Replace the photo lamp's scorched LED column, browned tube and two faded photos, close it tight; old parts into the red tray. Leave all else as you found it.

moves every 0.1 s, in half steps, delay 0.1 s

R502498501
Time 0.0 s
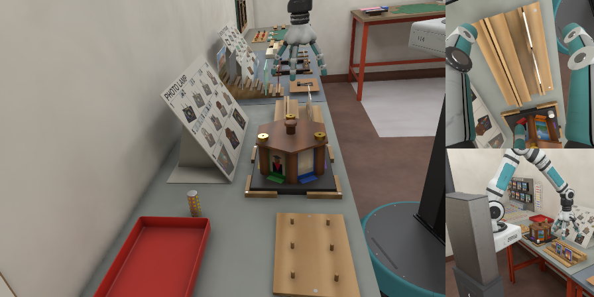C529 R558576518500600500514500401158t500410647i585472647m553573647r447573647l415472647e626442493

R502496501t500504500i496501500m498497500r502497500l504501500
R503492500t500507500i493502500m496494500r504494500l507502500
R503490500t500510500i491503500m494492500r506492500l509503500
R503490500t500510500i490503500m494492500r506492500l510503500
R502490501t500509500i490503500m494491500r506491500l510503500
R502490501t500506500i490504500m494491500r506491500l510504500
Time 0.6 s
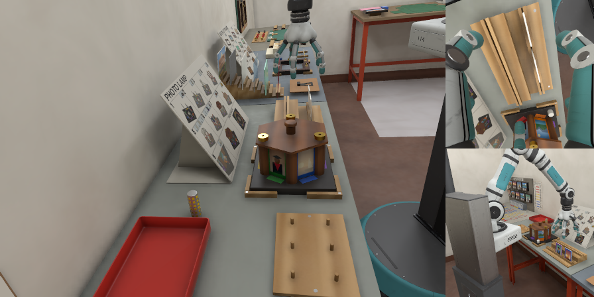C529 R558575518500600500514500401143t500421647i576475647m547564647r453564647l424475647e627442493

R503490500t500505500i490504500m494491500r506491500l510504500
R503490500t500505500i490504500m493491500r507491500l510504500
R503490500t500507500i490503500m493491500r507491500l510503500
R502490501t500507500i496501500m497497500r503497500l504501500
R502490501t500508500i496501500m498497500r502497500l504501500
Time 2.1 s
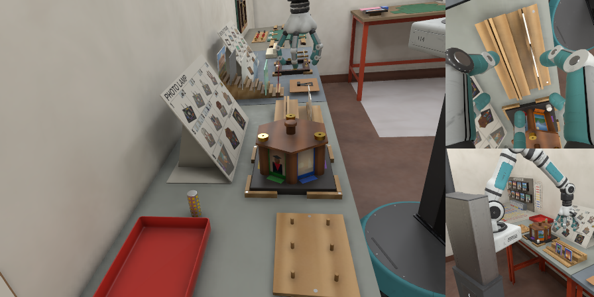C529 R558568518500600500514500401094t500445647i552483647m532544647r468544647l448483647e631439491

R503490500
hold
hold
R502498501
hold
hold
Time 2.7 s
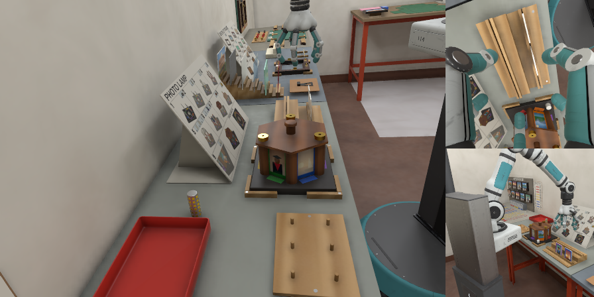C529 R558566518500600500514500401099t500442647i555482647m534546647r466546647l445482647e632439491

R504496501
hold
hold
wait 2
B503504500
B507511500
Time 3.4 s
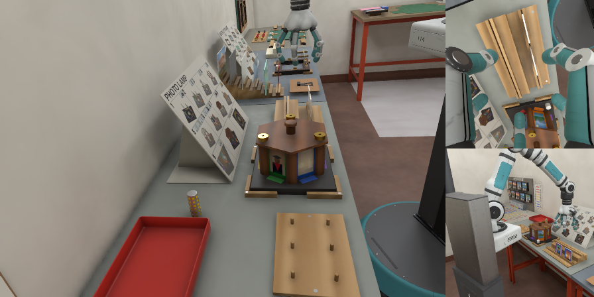C529 R558566518500600500514500401099t500442647i555482647m534546647r466546647l445482647e633439491

B512519500
B516527500
B520534500
B524539500
B527544500
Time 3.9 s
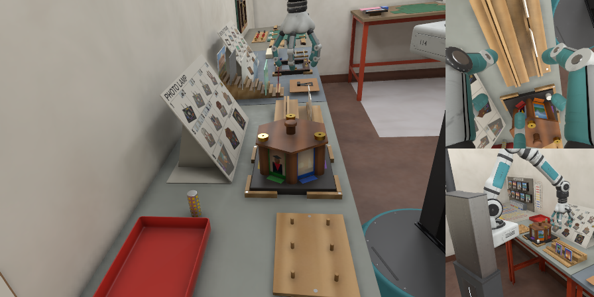C529 R552566504500600500514500401099t500442647i555482647m534546647r466546647l445482647e627439479

B530549500
B532553500
B534556500
B536558500
B536560500
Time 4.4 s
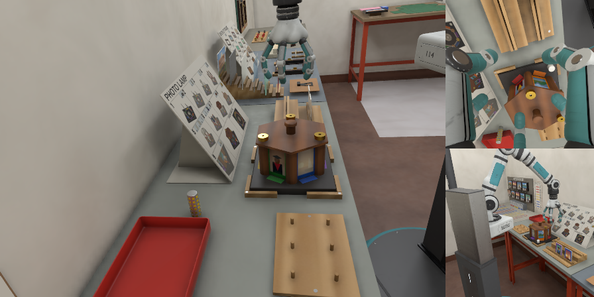C529 R539566474500600500514500401099t500442647i555482647m534546647r466546647l445482647e615439449

B536560501
B536559501
B535557500
B533554500
B531550500
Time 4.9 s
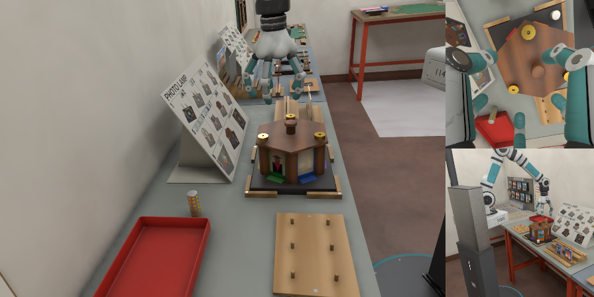C529 R524566438500600500515500401099t500442647i555482647m534546647r466546647l445482647e600439414

B528546500
B525541500
B521535500
B518528500
B513521500
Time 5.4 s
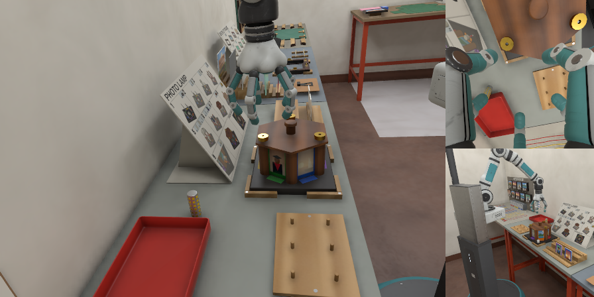C529 R514566414500600500515500401099t500442647i555482647m534546647r466546647l445482647e589439388

B509514500
B504507500
hold
hold
hold
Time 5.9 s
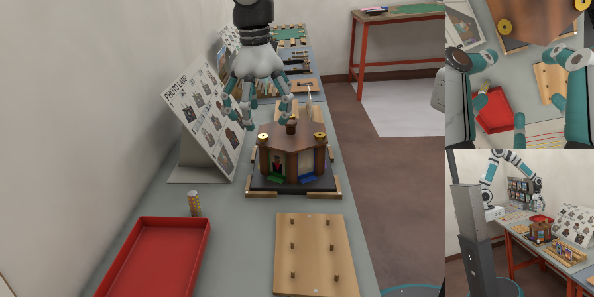C529 R512566409500600500515500401099t500442647i555482647m534546647r466546647l445482647e586439381

hold
hold
hold
hold
R504500505500518500500t500501500i499500500m500499500r500499500l501500500
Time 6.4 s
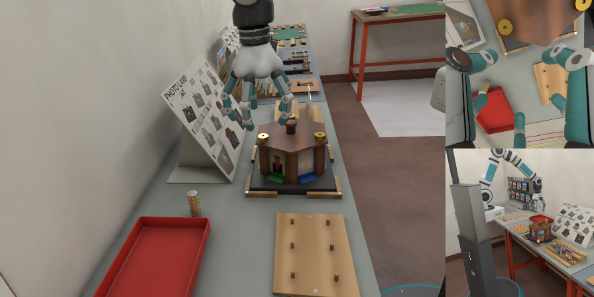C529 R512566409500600500515500401099t500442647i555482647m534546647r466546647l445482647e586439381

R504502511500540500500t500504500i496501500m498497500r502497500l504501500
R502502514500564500500t500508500i493502500m495494500r505494500l507502500
R502502514500582500500t500510500i490503500m494492500r506492500l510503500
R505502514500588500500t500511500i489504500m493490500r507490500l511504500
R506502512500590500500t500511500i488504500m493490500r507490500l512504500
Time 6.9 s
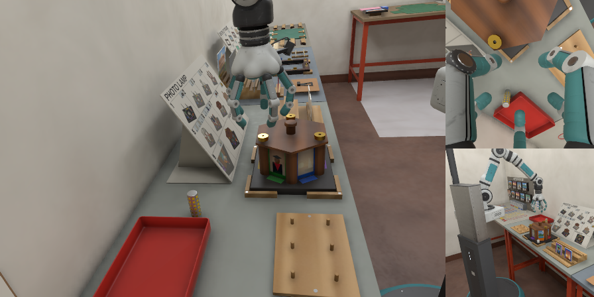C529 R512567411500600500462500407083t500451647i548484647m529540647r471540647l452484647e585439382

R503502512500592500500t500511500i488504500m493490500r507490500l512504500
R503502512502592501500t500511500i488504500m493490500r507490500l512504500
R503502512502590501500t500512500i489504500m493490500r507490500l511504500
R505502514500590500500t500503499i497501499m498498499r502498499l503501499
R505502514500592500500t500512495i484505493m490487493r510487493l516505493
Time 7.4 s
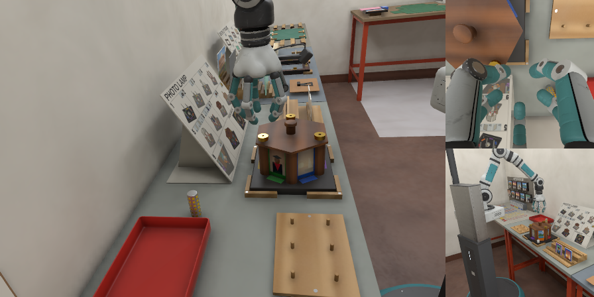C529 R512568415500600500405500468048t500468647i531490647m519526647r481526647l469490647e585440383

R503502512500592500500t500502500i498500500m499499500r501499500l502500500
R503502512500590500500t500503501i498500501m499498501r501498501l502501501
R503502512500590500500t500498502i502499502m502502502r499502502l498499502
R503502512500592500500t500514493i480507490m488483490r512483490l520507490
R505502514500592500500t500501501i500500501m500500501r500500501l500500501
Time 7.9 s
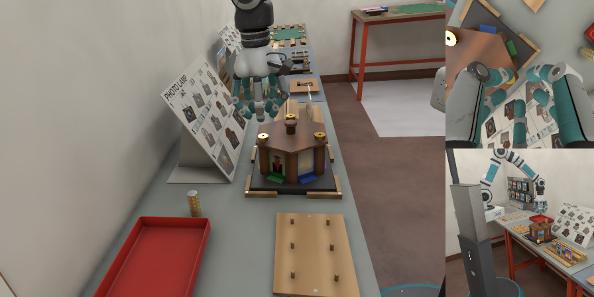C529 R513569418500600500414500551039t500473646i526491646m516522646r484522646l474492646e584441385

R505502514500590500500t500503499i497501499m498498499r502498499l503501499
R504502511502590501500t500493504i510497505m506508505r494508505l490497505
R504502511502592501500
R503504512500592500500
R503504512500590500500
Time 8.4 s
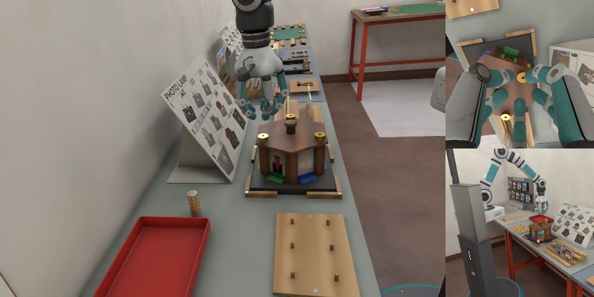C529 R513570422500600500483500599036t500474647i525492646m515521646r485521646l475492646e583441387

R503504512500590500500
R503504512502592501500
R504504511502592501500
R504504511500590500500
R504504511499590502500
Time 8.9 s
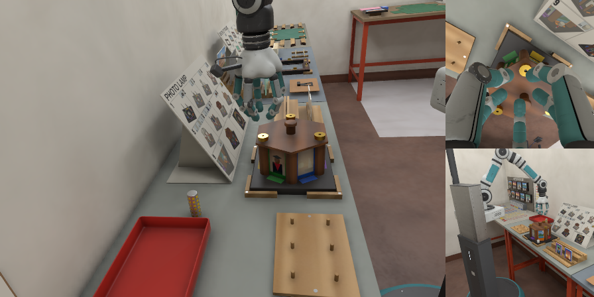C529 R514571425500600500564500577038t500473647i526492646m516522646r484522646l474492646e582442388

R503506510502592501500
R503506510500592500500
R503508510500590500500
R504508508500588500500
R504510505500572500500
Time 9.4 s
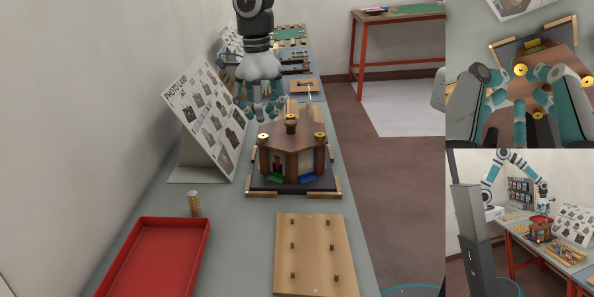C529 R514574428500600500600500503038t500473647i526492646m516522646r484522646l474492646e581443390

R503510502500550500500
R502506501502526501500
hold
R503498500500500500500
hold
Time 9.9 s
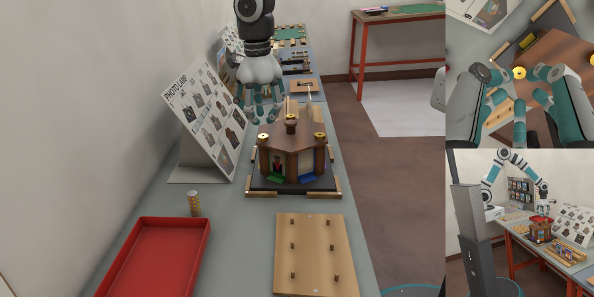C529 R514576428500600500596500471038t500473647i526492646m516522646r484522646l474492646e580444391

R503500500
R501514498
R501534498
R501548498
R501552498t500502500i499500500m499499500r501499500l501500500
R501542498t500506500i495501500m497496500r503496500l505501500
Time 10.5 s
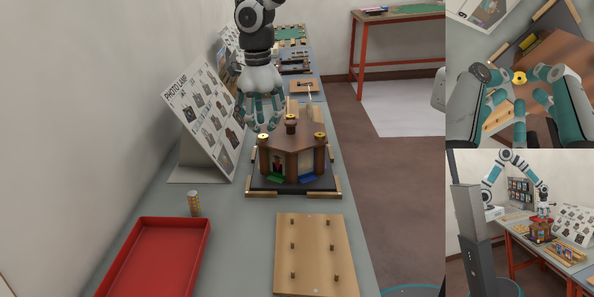C529 R514582428500600500596500471038t500473647i526492646m516522646r484522646l474492646e576447393

R503528500t500509500i492502500m495494500r505494500l508502500
R503512500t500509500i490503500m494492500r506492500l510503500
Ri495502500m497496500r503496500l505502500
Rt500500499i495502500m497496500r500499500l505502500
Rt500505497i495502497m497496497r503495497l505502497
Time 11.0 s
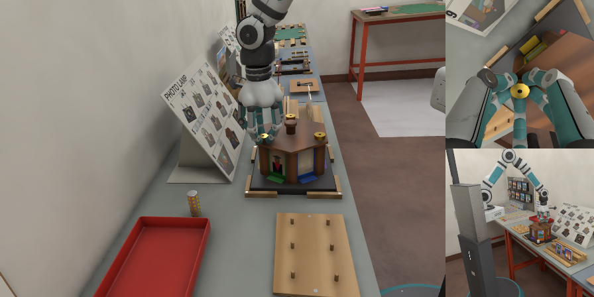C529 R514589428500600500596500471023t500481648i518494647m512516647r488517647l482494647e573450395

R503500500500492500500t500510494i489504493m493490493r507489493l511504493
R503500500500456500500t500515492i483506489m489485489r511484489l517506489
R503498500500416500500t500515492i483506489r512484489l518506489
R503496500500398500500i483505490
R503496500500394500500t500514493r511485490
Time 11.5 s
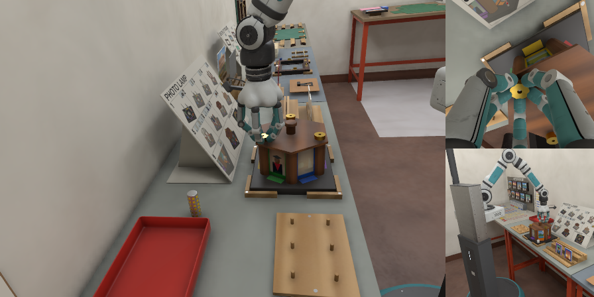C529 R514589428500600500600500503021t500482647i517494646m510515646r489516646l483494646e573450395

R503496500500394500500m491485490
R503496500500394500500
R503496500500394500500
R503496500500396500500
R503496500499396502500i484506490r509484490
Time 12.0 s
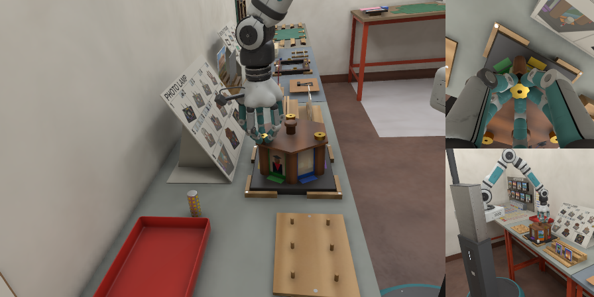C529 R514589428500600500552500586021t500482647i516494646m510515646r490516646l483494646e573450395

R503496500499394502500
R503496500500394500500
R503496500500394500500
R503496500500394500500
R503496500500394500500
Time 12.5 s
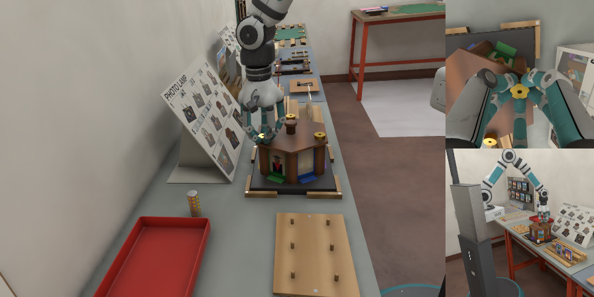C529 R514589428500600500457500590021t500482647i516494646m510515646r489516646l483494646e573450395

R503496500500394500500
R502496501500394500500
R502496501500394500500
R503496500499396502500
R503496500499396502500
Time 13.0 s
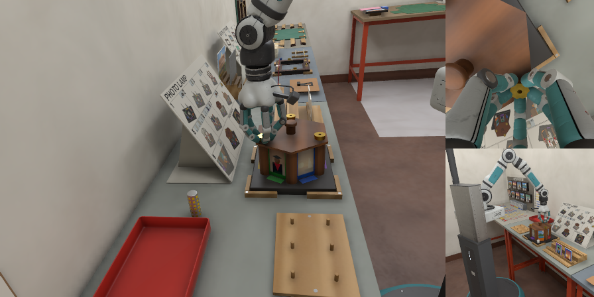C529 R514589428501600500401501513021t500482647i516494646m510515646r489516646l483494646e573450395

R502496501500394500500
R500496500502394501500
R501496498502394501500
R501496498500394500500t500511495i487505493m493488493r507486493l515504492
R500496500500394500500t500504498i495502497m497495497r503495497l506502497
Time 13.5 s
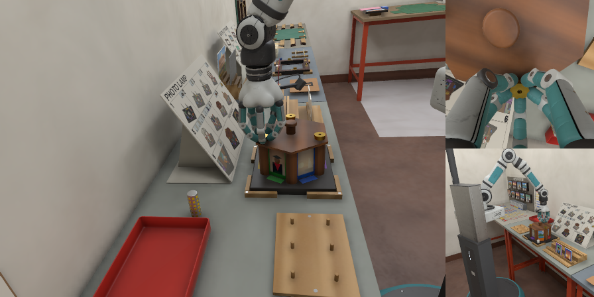C529 R514589428500600500435500424021t500482647i516494646m510515646r489516646l483494646e573450395

R501496498499394502500t500500499i501500500m500501500r500501500l500501500
R503498500499394502500t500500499l499500500
R503498500500398500500t500500499m500501500r500501500
R501498498500458500500t500499500i500500499m501500500l499500500
R501498498500542500500t500498500i502499499m502501499r499502499l498500499
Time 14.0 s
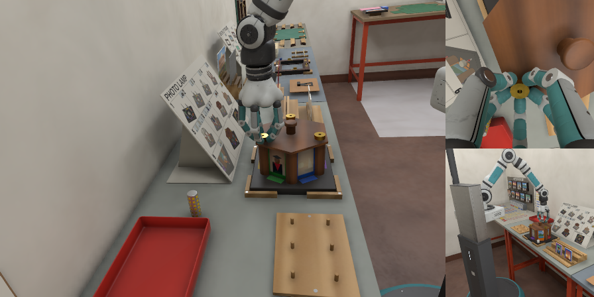C529 R514589428500600500527500404025t500480647i518494646m511517647r488517647l481493647e573450395

R503498500500592500500t500495500i504498500m504503500r497503500l495499500
R503498500500604500500i505498500l496499500
R503498500500606500500i504499500m502502500
R503498500500606500500t500499500i502500500
R503498500500606500500t500501500
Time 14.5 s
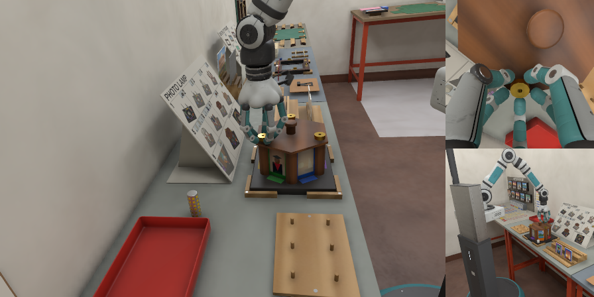C529 R514589428500600500458500409033t500475647i523492646m514520647r486520647l477493647e573450395

R503498500500606500500i500501501
R503498500500606500500
R503498500500604500500i499500500
R503498500500604500500
R503498500500606500500
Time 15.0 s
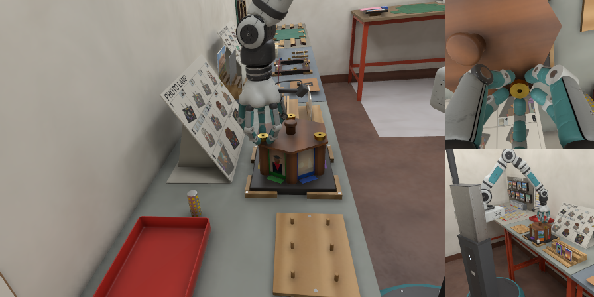C529 R514589428500600500401500486033t500476647i524492647m514520646r486520647l477492647e573450395

R500498500500606500500
R500498500500606500500
R503500500500606500500
R503498500500604500500
R503498500500604500500
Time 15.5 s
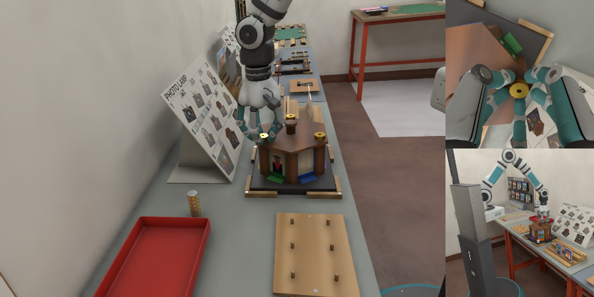C529 R514589428500600500434500575033t500476647i523492646m514520646r486520647l477492647e573450395

R503498500500606500500
R503498500500606500500
R503498500502606501500
R503498500502606501500
R503498500500604500500
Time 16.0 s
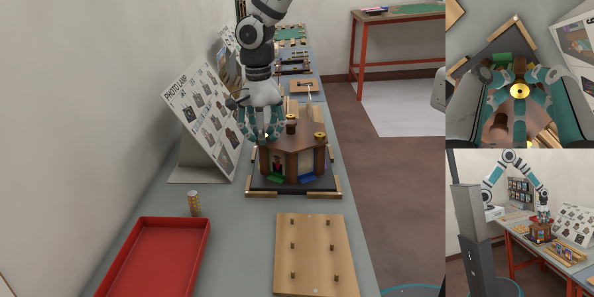C529 R514589428500600500527500596033t500476647i523492646m514520646r486520647l477492647e573450395

R502498501500604500500
R502498501500606500500
R503498500500606500500
R503498500500606500500t500504500i497501500m499498500r502497500l503501500
R503498500502606501500t500505500i494502500m496495500r504494500l505502500
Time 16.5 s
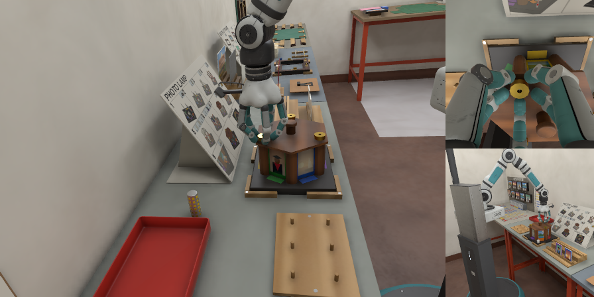C529 R514589428500600500595500530033t500476647i523492646m514520646r486520647l477492647e573450395

R501498498502584501500t500506500i491503500m495493500r506492500
R501498498500542500500t500506500i495502500m497497500r503495500l505502500
R503498500500512500500t500502499i499501499m499500500r501499499l502500499
Rt500505497i493503495m495494496r504493495l508502496
Rt500509494i487505492m492489492r508488491l513504492
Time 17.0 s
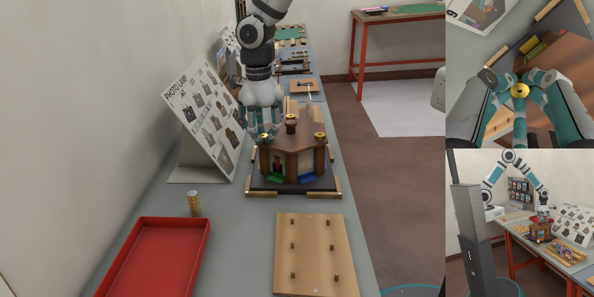C529 R514589428500600500596500472023t500481648i518494647m512516647r489516648l481494648e573450395

Rm491489493l513504493
Rr508489493
Rm492491494
Rr507490494
R504496498
hold
Rt500509495i487504493m491491493r508489493l513504493
R503496500500496500500t500511494i484505491m489488491r509487491l516505491
R503496500500460500500t500513493i483506490m488487490r510486490l517506490
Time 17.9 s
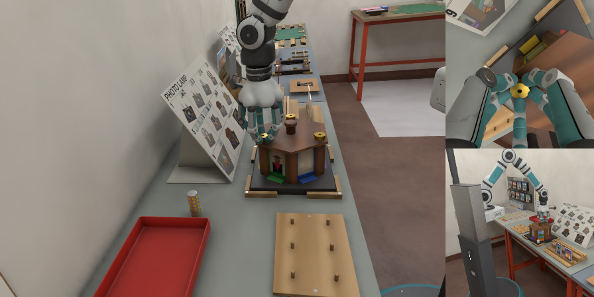C529 R514589428500600500596500472020t500482646i518494646m512514646r490514646l482494646e573450395

R503496500500420500500
R503496500500400500500t500511494i484504491m491488491r510488491l515506491
R504496498500396500500t500512493i483504490m490487490r511487490l517506490
R502496497500394500500
R502496497500394500500m489487491
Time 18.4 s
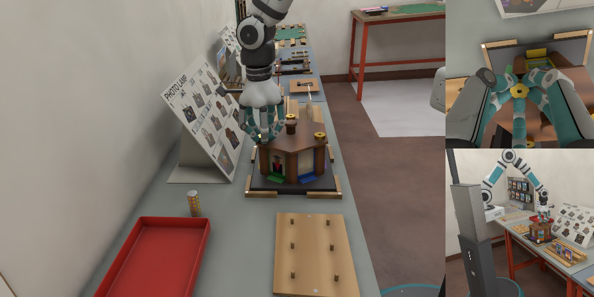C529 R514589428500600500592500539020t500482646i518495646m511514646r489514646l482494646e573450395

R503496500500394500500t500512494
R503496500500394500500
R504496498500394500500
R504496498500394500500
R504496498498394499500
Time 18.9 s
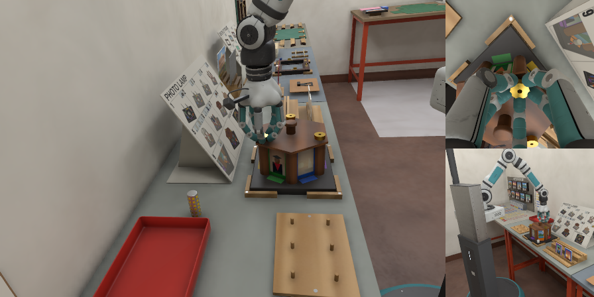C529 R514589428500600500517500599020t500482646i518495646m511515646r489514646l482494646e573450395

R503496500498394499500
R503496500500396500500
R504496498500396500500i482503490m489486490r512486490l516507490
R504496498500394500500
R503496500500394500500
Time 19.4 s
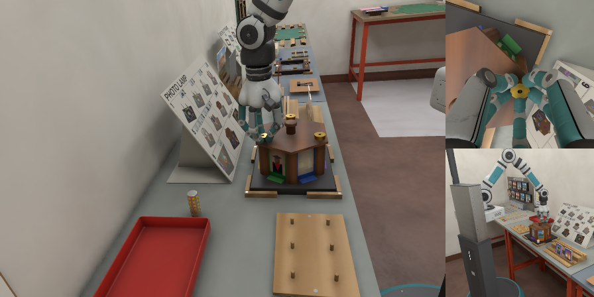C529 R514589428500600500427500568020t500482646i517495646m511515646r489514646l482494646e573450395

R503496500500394500500
R503496500500394500500
R501496498500394500500
R502496497500394500500
R504496498500394500500
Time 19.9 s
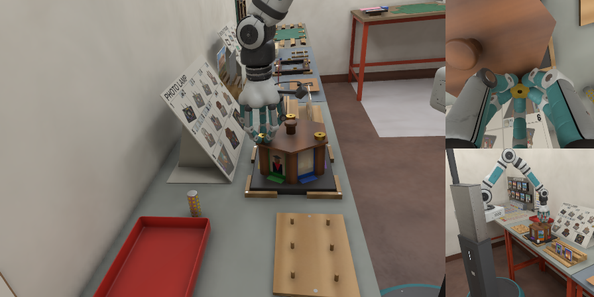C529 R514589428500600500403500475020t500482646i517495646m511515646r490515646l482495646e573450395

R503496500500396500500
R503496500500396500500t500510495i485502492m490488492r510488492l515505492
R504496498500394500500t500504498i494501497m496495497r504495497l506502497
R504496498500394500500t500499500i501500500m500501500r500501500l499500500
R502496497500394500500
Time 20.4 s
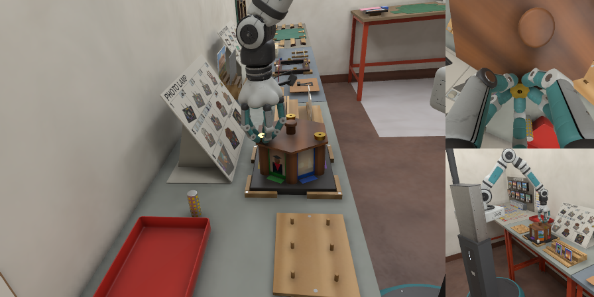C529 R514589428500600500467500405020t500482646i517494646m511515646r489515646l482495646e573450395

R501498498500394500500m501501500r500501500
R503498500500450500500t500500499i500499499l500500499
R503498500500536500500t500499499i501499499m502502500r499502499l498500499
R501498498500588500500t500497499i503498499m502502500r498503499l496499499
R501498498500604500500t500497500i503499500
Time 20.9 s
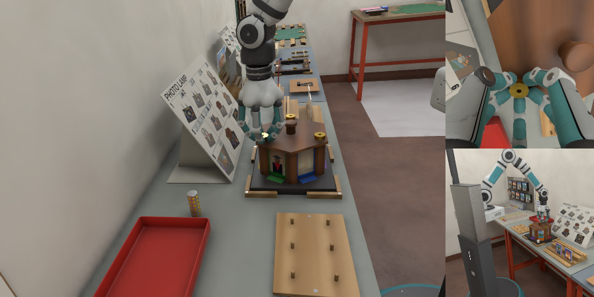C529 R514589428500600500517500401025t500479646i519494646m512517646r488516647l479494646e573449395

R503498500500606500500t500497500l498499501
R503498500500606500500t500499500m501501500l500499501
R502498501500606500500r500501501
R502498501500604500500i501500501r500501501
R503498500500604500500t500499501m501501501
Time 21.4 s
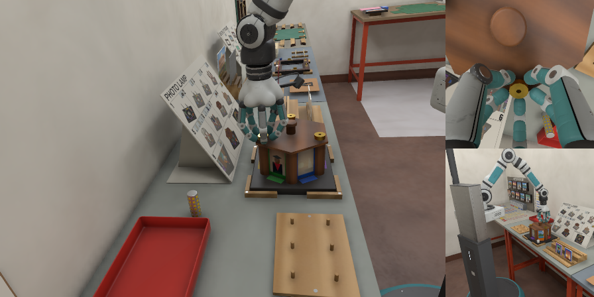C529 R514589428500600500427500432031t500476646i522493646m514519646r486519646l477493647e573449395

R503498500500606500500
R501498498500606500500
R501498498500606500500
R503498500500606500500
R502498501500604500500
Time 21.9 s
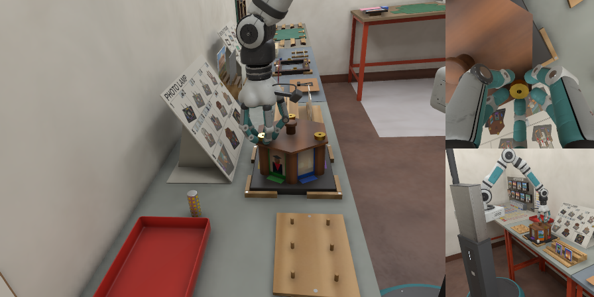C529 R514589428500600500403500524033t500475647i523493647m514520647r486520647l477493646e573449395

R502498501500604500500
R503498500500606500500
R503498500500606500500
R503498500500606500500
R503498500500606500500
